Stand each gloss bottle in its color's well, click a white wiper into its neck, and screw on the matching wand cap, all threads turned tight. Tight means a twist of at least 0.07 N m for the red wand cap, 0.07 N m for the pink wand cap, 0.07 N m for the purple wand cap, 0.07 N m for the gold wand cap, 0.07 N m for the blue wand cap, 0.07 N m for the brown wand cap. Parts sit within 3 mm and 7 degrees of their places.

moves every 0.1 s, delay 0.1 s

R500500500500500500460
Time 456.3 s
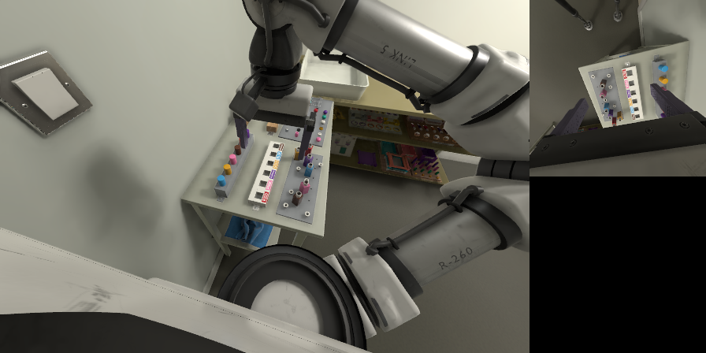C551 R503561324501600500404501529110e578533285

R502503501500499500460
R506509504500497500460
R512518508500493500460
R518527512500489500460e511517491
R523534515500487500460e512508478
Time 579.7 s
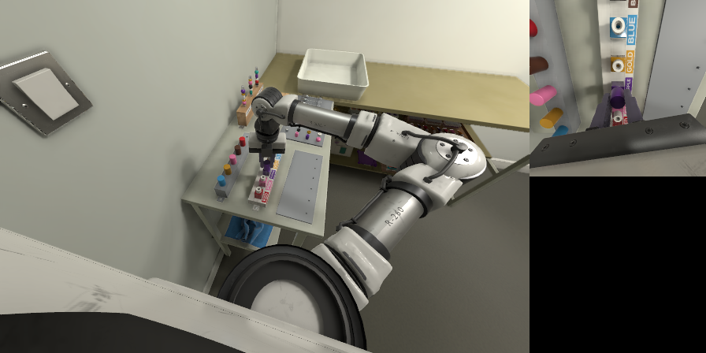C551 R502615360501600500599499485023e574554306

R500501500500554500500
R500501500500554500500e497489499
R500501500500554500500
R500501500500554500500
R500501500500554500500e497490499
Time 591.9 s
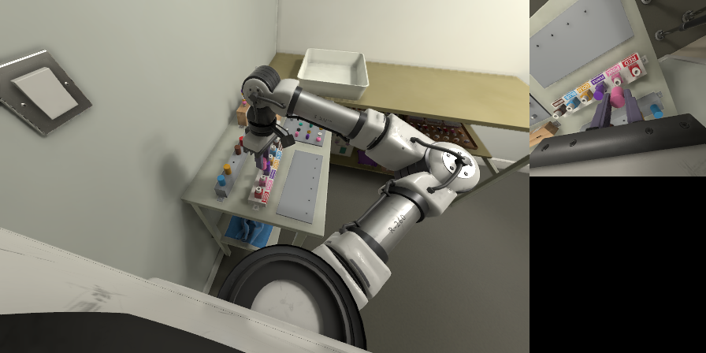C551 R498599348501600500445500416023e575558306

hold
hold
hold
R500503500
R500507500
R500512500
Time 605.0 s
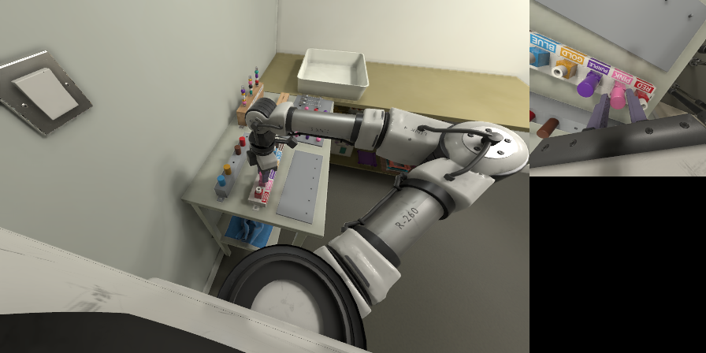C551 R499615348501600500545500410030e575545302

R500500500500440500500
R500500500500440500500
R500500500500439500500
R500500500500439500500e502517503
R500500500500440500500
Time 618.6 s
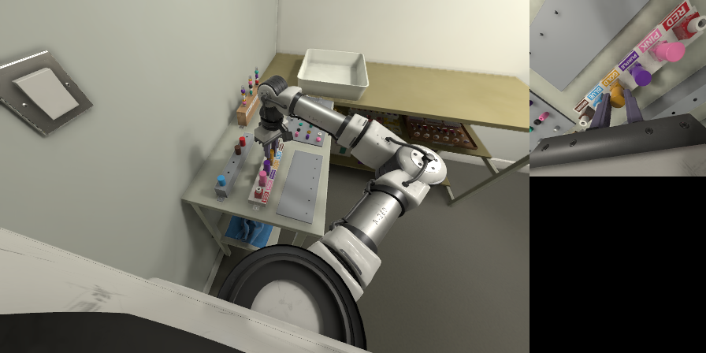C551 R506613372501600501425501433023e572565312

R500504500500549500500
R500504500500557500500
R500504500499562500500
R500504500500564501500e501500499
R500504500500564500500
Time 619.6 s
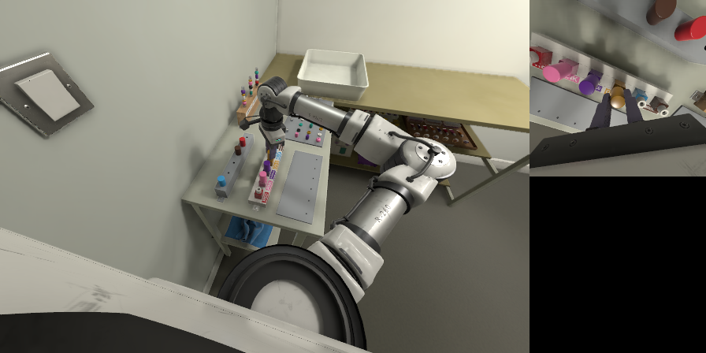C551 R506614372501600500476500597023e572561312

R501503500500563500500
R500503500500563500500
R500503500500564499500e499493499
R500503500500564499500
R501503500500563500500
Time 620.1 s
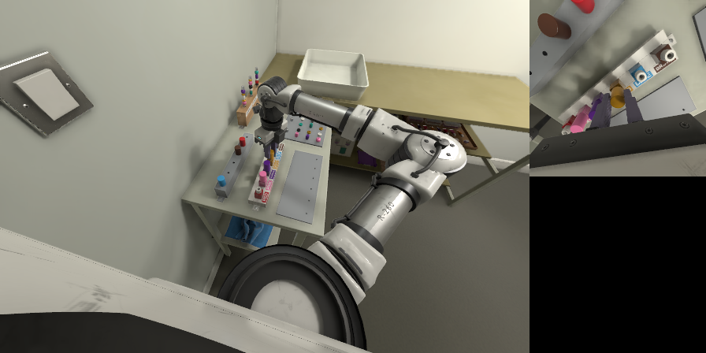C551 R506613372501600500576499564023e571555311

R501503500500563500500
R500502500500564500500
R500502500499564499500e497489500
R500502500499563500500
R500502500500563500500
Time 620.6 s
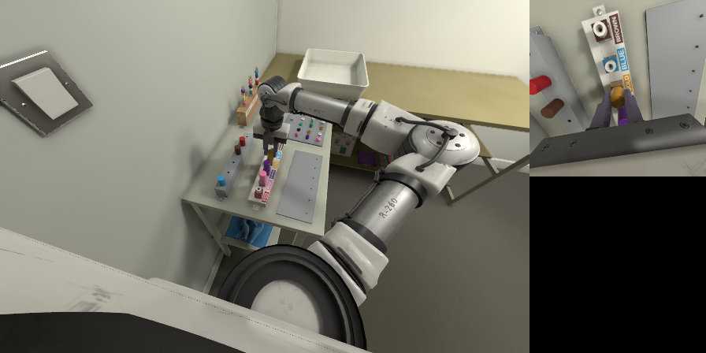C551 R506613372501600500592499460023e571550310

R500502499500564499500
R500502500499564500500e497489499
R500502500499563500500
R500502500500562500500
R500501500500555500500
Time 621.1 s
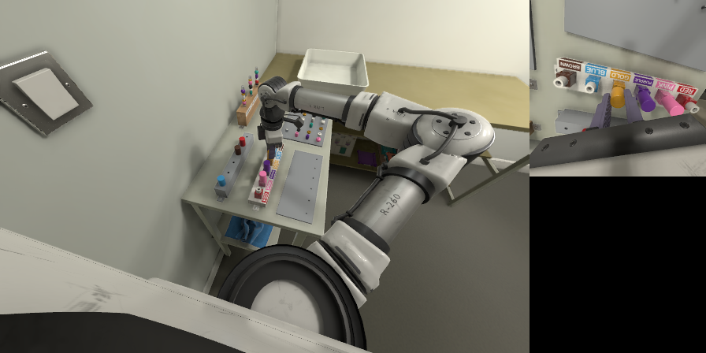C551 R506614372501600500505500400023e569544309

R500501500500544500510
R499501500499526500507
hold
R500501500500502500500
R500500500
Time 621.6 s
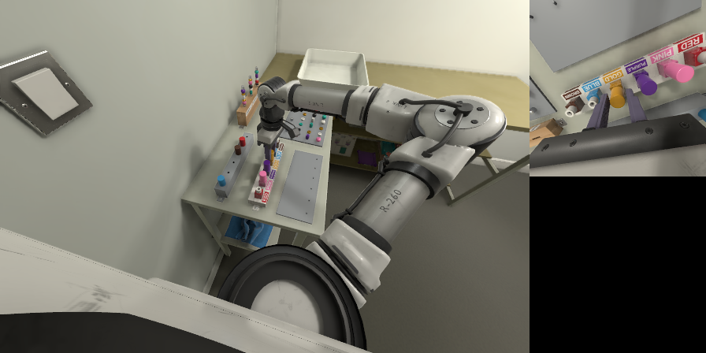C551 R506614372501600499454500411030e567539308

hold
hold
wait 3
R500500500500484500500
R500500500500466500500
R501500500500451500500e506517502
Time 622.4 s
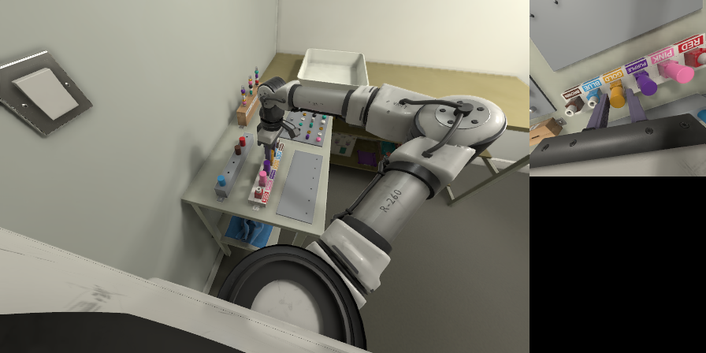C551 R506614372501600500460500408030e567539309

R500500500500443500500
R500501500500439500500
R500500500500437500500
R500500500500437500500
R500500500500437500500
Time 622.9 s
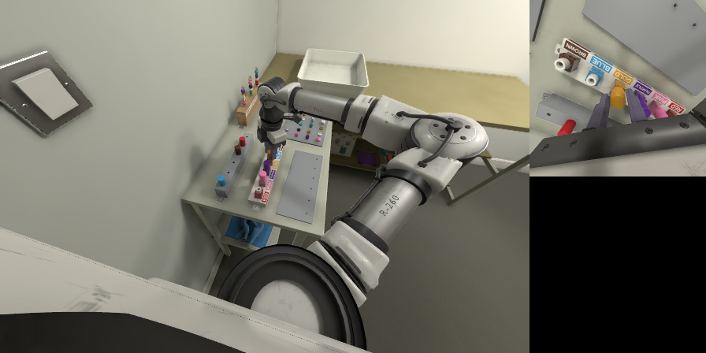C551 R506614372501600500555499417030e570547310

R500500500500438500500
R500500500500438500500
R500500500500437500500
R500501500500437500500
R500501500500437500500
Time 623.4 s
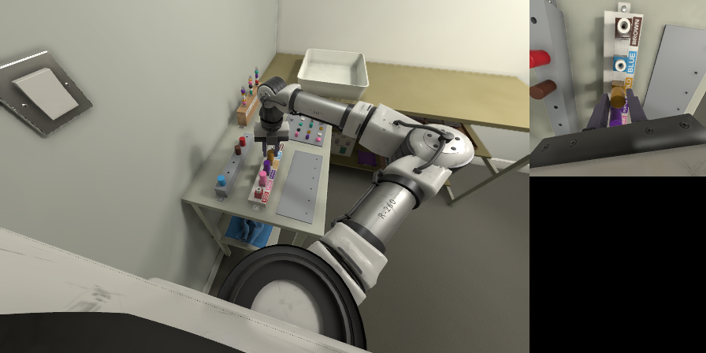C551 R506614372501600500599499513030e571553310

R500500500500437501500
R500500500500437500500
R500500500500438500500
R499500500500438500500
R500500500500437500500
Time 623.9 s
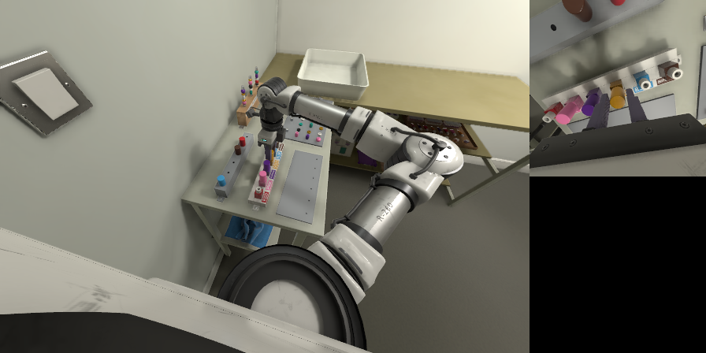C551 R506614372501600500532500595030e572558311

R500500500500437500500
R500500500500437500500
R500500500500437500500
R500500500500437500500
R500500500500438500500
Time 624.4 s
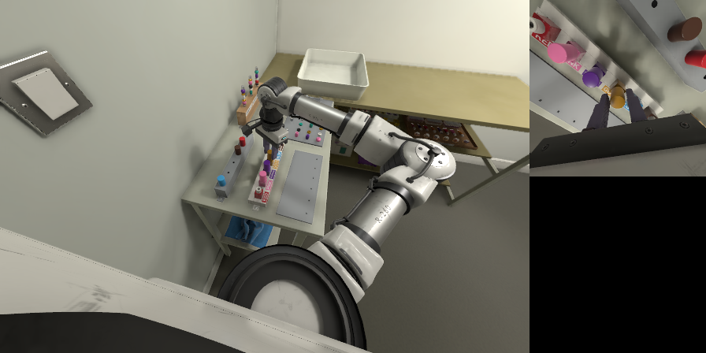C551 R506614372501600501429500570030e572561311

R500500500500438500500e500509501
R500500500500437500500
R500501500500438500500
R500500500500446500500
R500500500500457500487
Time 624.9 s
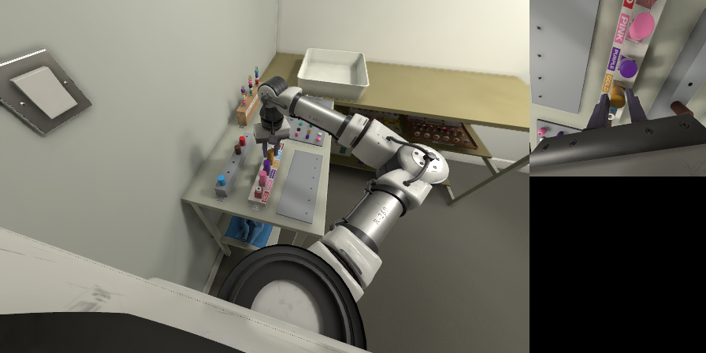C551 R506614372500600500405500467030e572565312

R500500500500475500500
R500500500500490500500
hold
hold
hold
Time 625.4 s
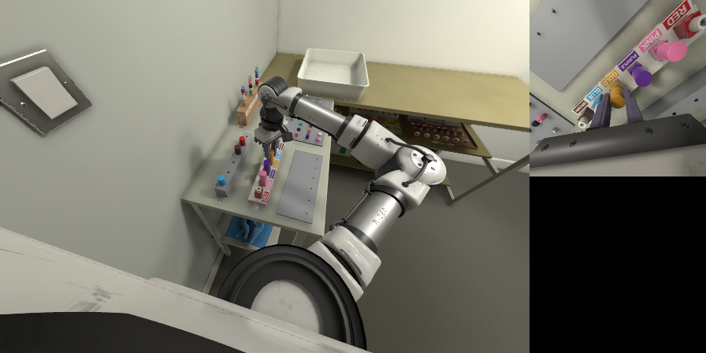C551 R506614372500600500426500432023e572566312

R500500500500503500500
R500500500500516500500
R501500500500532500500
R501500500500548500500
R500500500500558500500e500498500
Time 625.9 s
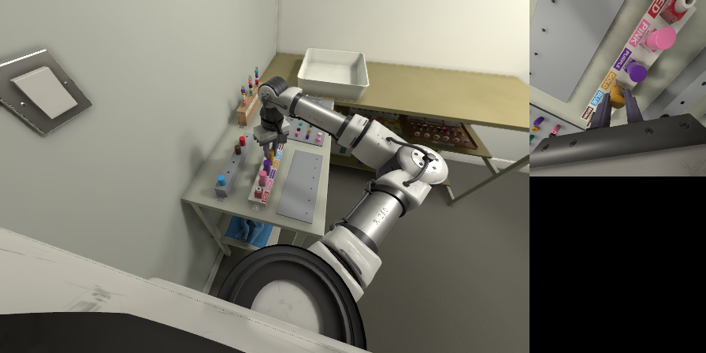C551 R506614372500600500409500458023e572565312

R500500500499562499500
R500501500499562499500
R501501500500562500500
R501500500500563500500
R501500500500563500500
